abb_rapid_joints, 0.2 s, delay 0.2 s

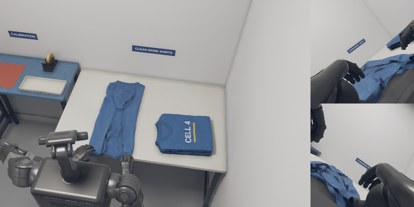R joints -25 22 -28 111 -117 -27 124, 355 -123 847, 82 16 -55, 54 10 84, 31, tips 15 24 124, 21 70 125, 4 70 125, -13 70 122, -28 73 109. L joints 51 47 -115 127 -51 -70 107, 344 74 872, 59 -26 -77, -70 32 -64, 50, tips 15 -14 125, 21 -79 125, 4 -79 125, -13 -80 122, -28 -81 110. Torso joints 350. Base. Camera -537 -375 2444, 65 6 -76, 14 -99 4
T_ROB_R: MoveAbsJ [-25.0,22.0,-27.6,111.4,-116.9,-27.1,124.4], vmax, fine, tool0;
T_ROB_R: g_MoveTo 31.0;
T_ROB_R: Set_thumb [15.2,24.0,124.2];
T_ROB_R: Set_index [20.7,69.6,125.3];
T_ROB_R: Set_middle [4.2,70.4,125.0];
T_ROB_R: Set_ring [-12.9,70.1,121.7];
T_ROB_R: Set_little [-28.0,72.5,109.4];
T_ROB_L: MoveAbsJ [51.2,46.9,-115.5,126.6,-50.9,-70.0,106.8], vmax, fine, tool0;
T_ROB_L: g_MoveTo 49.7;
T_ROB_L: Set_thumb [14.9,-14.3,124.6];
T_ROB_L: Set_index [21.2,-79.2,125.2];
T_ROB_L: Set_middle [3.6,-78.9,125.4];
T_ROB_L: Set_ring [-12.6,-79.9,122.0];
T_ROB_L: Set_little [-27.7,-81.4,109.6];
Set_torso [349.9];
Set_base [0.0,0.0,0.0];

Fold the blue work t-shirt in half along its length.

T_ROB_R: MoveAbsJ [-21.8,21.0,-27.7,108.7,-116.2,-26.1,124.6], vmax, fine, tool0;
T_ROB_R: g_MoveTo 29.9;
T_ROB_R: Set_thumb [15.2,24.8,124.1];
T_ROB_R: Set_index [20.7,68.5,124.9];
T_ROB_R: Set_middle [4.1,70.1,125.0];
T_ROB_R: Set_ring [-12.9,70.0,121.7];
T_ROB_R: Set_little [-27.9,72.3,109.4];
T_ROB_L: MoveAbsJ [51.2,46.9,-115.5,126.7,-50.9,-70.0,106.8], vmax, fine, tool0;
T_ROB_L: g_MoveTo 49.8;
T_ROB_L: Set_thumb [15.1,-14.7,124.6];
T_ROB_L: Set_index [21.2,-79.4,125.2];
T_ROB_L: Set_middle [3.7,-79.0,125.4];
T_ROB_L: Set_ring [-12.6,-80.1,122.0];
T_ROB_L: Set_little [-27.7,-81.6,109.6];
Set_base [-0.2,0.0,0.0];
